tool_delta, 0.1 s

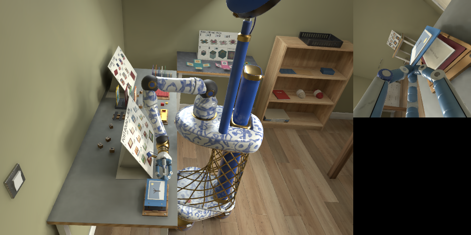R 6 990 840, 9 16 -98, -1 99 16, 0, tips 0 -7 146, 6 5 146, -5 5 147. Base. Camera 1060, 4 59 81, 100 -7 0

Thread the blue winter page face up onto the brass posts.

R499506501499499500522t500521486i476485480m525484479
